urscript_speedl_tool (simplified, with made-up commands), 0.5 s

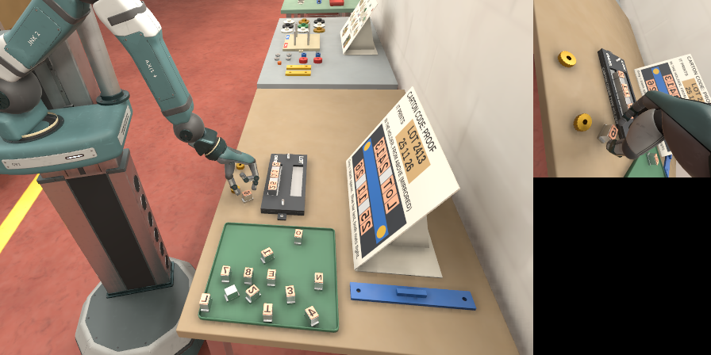R -90 625 719, 11 95 -29, 93 0 37, 19, tips 15 23 125, 15 70 125, 7 44 74. Base. Camera 671, -3 63 77, 100 5 0

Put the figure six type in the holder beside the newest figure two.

speedl(in_tool([0.007, 0.000, 0.024, -0.02, -0.04, -0.04]), a=5)
rq_move(231)
set_thumb([0.000, 0.014, 0.000])
set_index([0.001, -0.015, 0.000])
set_middle([0.000, 0.000, 0.000])
set_base([0.000, 0.000, 0.000])
